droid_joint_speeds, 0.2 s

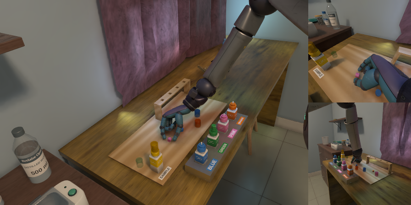R joints 33 79 28 89 73 24 -103, 564 81 26, -17 59 -79, 96 28 0, 14, tips 15 27 124, 15 67 125, 7 44 74, -10 40 66, -21 39 59. Torso joints 763. Base. Camera 157 647 635, 54 -65 -54, -81 -59 -9

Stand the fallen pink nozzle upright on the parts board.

[-0.03, -0.02, -0.05, 0.01, 0.08, 0.04, -0.04, 0.87, 0.000, 0.000, 0.000, 0.000, 0.000, 0.000, 0.000, 0.000, 0.000, 0.000, 0.000, 0.000, 0.000, 0.000, 0.000, -0.006, 0.000, 0.000, 0.00]
